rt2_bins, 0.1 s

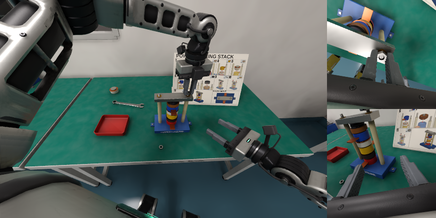R 413 -98 134, 57 80 -18, 82 -58 0, 68. L 490 35 222, 0 0 -100, 50 -87 0, 16. Base. Head 17 46. Camera 117 24 490, 66 21 -72, 30 -95 0

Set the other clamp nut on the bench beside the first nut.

0 128 128 128 128 128 128 97 128 128 128 128 128 169 255 128 128 128 128 128
